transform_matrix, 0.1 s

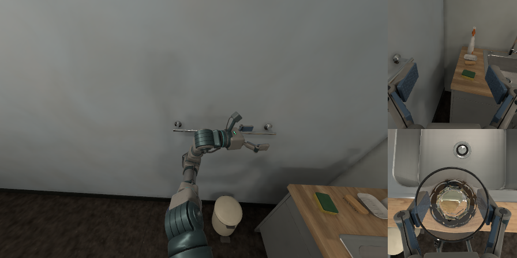R 653 -116 1076, 59 -13 -80, -21 -98 0, 74. L 358 396 1338, 99 -7 -7, -7 -100 0, 96. Base. Head 77 38. Camera 32 89 1668, 17 77 -62, 98 -22 0
right matrix: 0.780 -0.209 0.590 0.653 -0.166 -0.978 -0.126 -0.116 0.603 0.000 -0.798 1.076; gripper: 0.074
left matrix: 0.072 -0.069 0.995 0.358 -0.001 -0.998 -0.069 0.396 0.997 0.004 -0.072 1.338; gripper: 0.096
base: 0.000 0.000 0.000
head: 1.349 0.661

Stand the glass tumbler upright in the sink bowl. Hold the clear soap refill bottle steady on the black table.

right matrix: 0.779 -0.209 0.591 0.653 -0.168 -0.978 -0.124 -0.117 0.604 -0.003 -0.797 1.077; gripper: 0.064
left matrix: 0.072 -0.069 0.995 0.358 -0.004 -0.998 -0.069 0.395 0.997 0.001 -0.072 1.338
base: 0.051 0.000 0.000
